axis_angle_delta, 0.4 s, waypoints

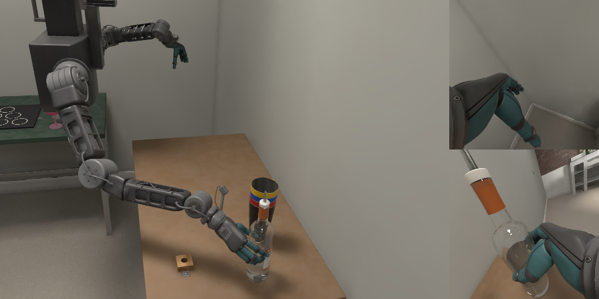R 647 -688 131, 82 11 -57, 12 -99 -1, 64, tips 15 10 125, 21 90 127, 4 88 126, -13 86 122. L 439 451 335, 13 -4 -99, -55 -84 -4, 96, tips 15 12 123, 21 -106 124, 4 -106 125, -13 -107 122. Base. Camera 387 -1527 956, 14 86 -50, 99 -13 6

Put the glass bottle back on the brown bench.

right position: 0.0 -0.1 0.0; rotation: -0.92 -0.15 -0.37 0.9; gripper: 6.9; thumb: 0.0 -0.4 -0.1; index: 0.0 0.3 0.0; middle: 0.0 0.3 0.0; ring: 0.0 0.3 -0.1
left position: 0.0 0.0 0.0
base: 0.0 0.0 0.0
